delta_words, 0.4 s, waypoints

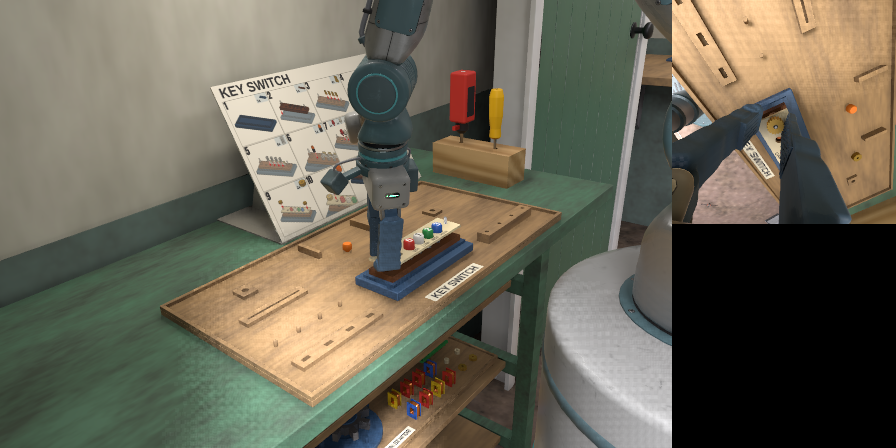R 44 374 759, -2 98 17, -13 -17 98, 28. Camera 442, -2 40 92, 100 6 0

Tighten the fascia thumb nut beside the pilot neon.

R left 2 up 1 ccw 9 open 1
